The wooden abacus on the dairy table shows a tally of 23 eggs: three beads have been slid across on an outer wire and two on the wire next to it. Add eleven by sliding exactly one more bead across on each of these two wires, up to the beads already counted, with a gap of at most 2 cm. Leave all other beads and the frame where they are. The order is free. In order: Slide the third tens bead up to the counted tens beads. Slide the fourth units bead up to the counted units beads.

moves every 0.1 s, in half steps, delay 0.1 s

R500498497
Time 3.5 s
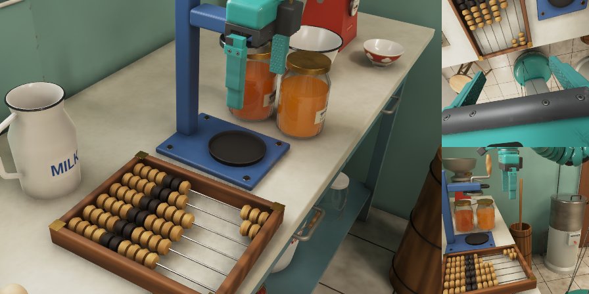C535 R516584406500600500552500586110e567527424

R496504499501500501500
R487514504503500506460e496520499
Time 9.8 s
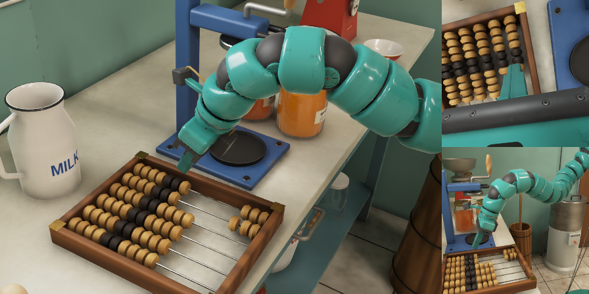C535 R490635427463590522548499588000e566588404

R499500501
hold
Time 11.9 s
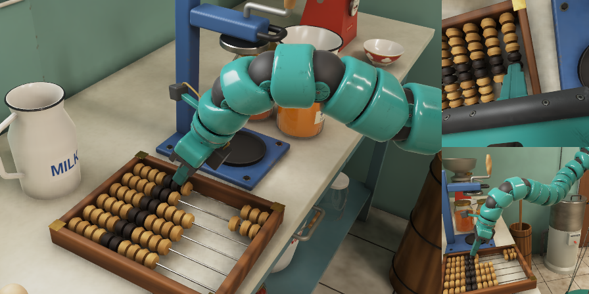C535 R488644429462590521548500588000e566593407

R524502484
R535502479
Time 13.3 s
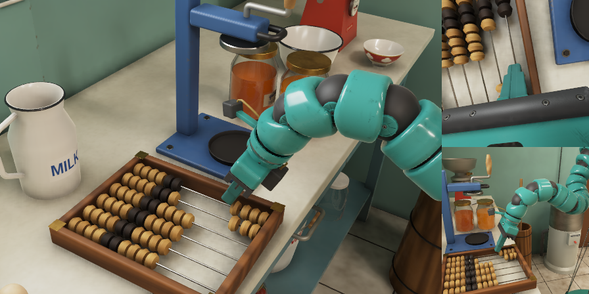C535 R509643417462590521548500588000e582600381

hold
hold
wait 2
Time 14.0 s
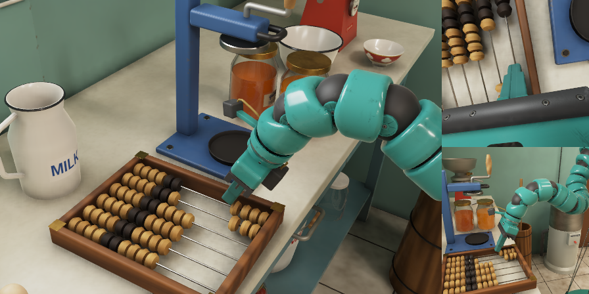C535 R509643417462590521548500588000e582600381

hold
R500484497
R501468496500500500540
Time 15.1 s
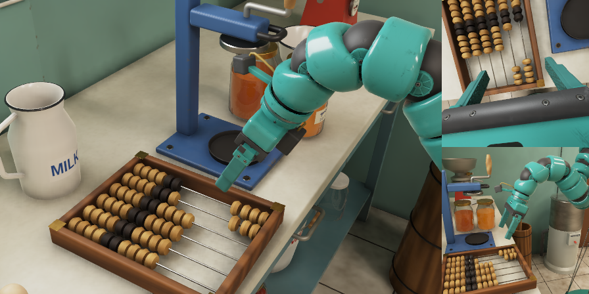C535 R512620409462590521548500588107e580586373

hold
hold
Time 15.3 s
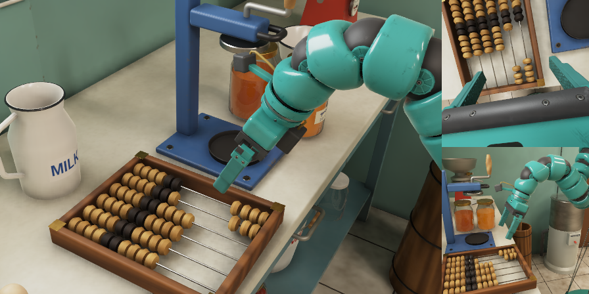C535 R512620409462590521548500588110e580586373

hold
hold
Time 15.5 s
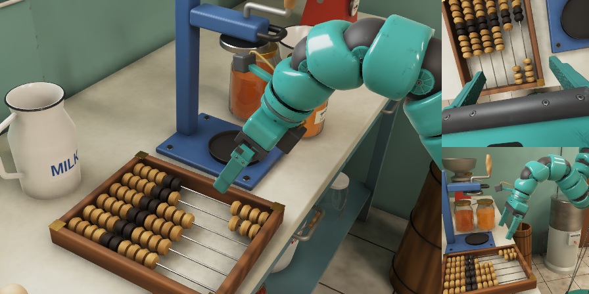C535 R512620409462590521548500588110e580586373

hold
hold
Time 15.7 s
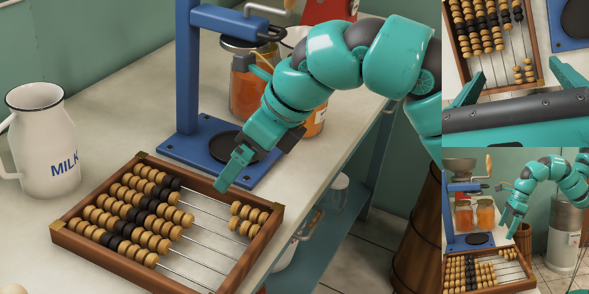C535 R512620409462590521548500588110e580586373

hold
hold
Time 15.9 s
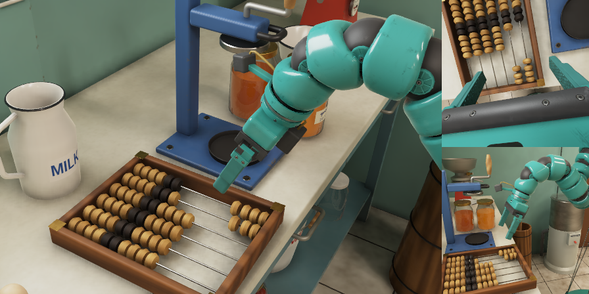C535 R512620409462590521548500588110e580586373

done
